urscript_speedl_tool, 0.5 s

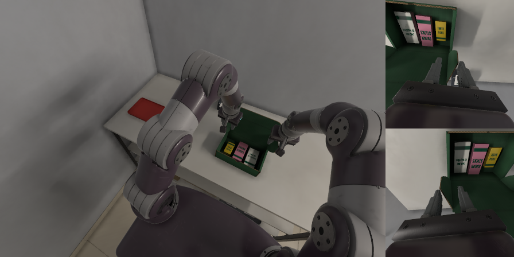R 368 647 383, 10 97 23, -94 1 34, 40. L 172 649 486, 13 97 21, -81 -2 58, 40. Base. Head 29 54. Camera 848, 0 82 58, 100 0 0

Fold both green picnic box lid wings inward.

speedl(in_tool([-0.012, -0.082, -0.059, -0.23, 0.14, 0.62]), a=5) # right
rq_move(38) # right
speedl(in_tool([-0.009, 0.078, -0.056, 0.05, -0.05, -1.20]), a=5) # left
rq_move(147) # left
set_base([0.000, 0.000, 0.000])
set_head([0.00, 0.00])
